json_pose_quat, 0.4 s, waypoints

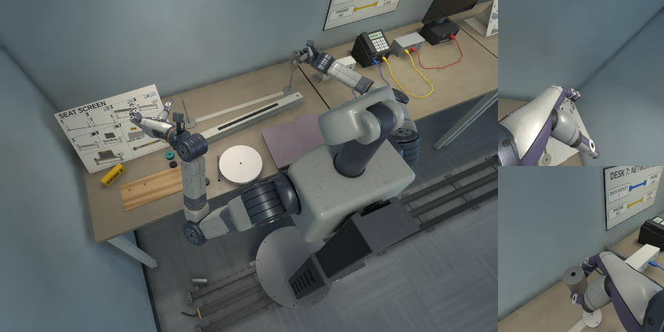R 781 -296 1000, 59 48 -65, 64 -77 1, 32, tips 15 22 124, 23 70 125, 7 69 125, -10 43 56, -22 42 51. L 519 414 1252, 98 -17 -13, -17 -98 -3, 96, tips 15 12 123, 23 -106 124, 6 -106 125, -10 -40 66, -22 -39 60. Base. Camera -175 379 1962, 45 -20 -87, -40 -92 1
{"right": {"position": [0.781, -0.296, 1.000], "rotation": [0.138, -0.855, -0.309, -0.393], "gripper": 0.032, "thumb": [0.015, 0.022, 0.124], "index": [0.023, 0.070, 0.125], "middle": [0.007, 0.069, 0.125], "ring": [-0.010, 0.043, 0.056], "little": [-0.022, 0.042, 0.051]}, "left": {"position": [0.519, 0.414, 1.252], "rotation": [0.046, 0.748, -0.075, 0.658], "gripper": 0.096, "thumb": [0.015, 0.012, 0.123], "index": [0.023, -0.106, 0.124], "middle": [0.006, -0.106, 0.125], "ring": [-0.010, -0.040, 0.066], "little": [-0.022, -0.039, 0.060]}, "base": [0.000, 0.000, 0.000]}

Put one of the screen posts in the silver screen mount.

{"right": {"position": [0.781, -0.296, 0.945], "rotation": [0.137, -0.855, -0.309, -0.393], "gripper": 0.017, "thumb": [0.018, 0.051, 0.115], "index": [0.022, 0.054, 0.121], "middle": [0.006, 0.057, 0.121], "little": [-0.021, 0.042, 0.051]}, "left": {"ring": [-0.011, -0.041, 0.067], "little": [-0.021, -0.039, 0.060]}, "base": [0.000, 0.001, 0.000]}
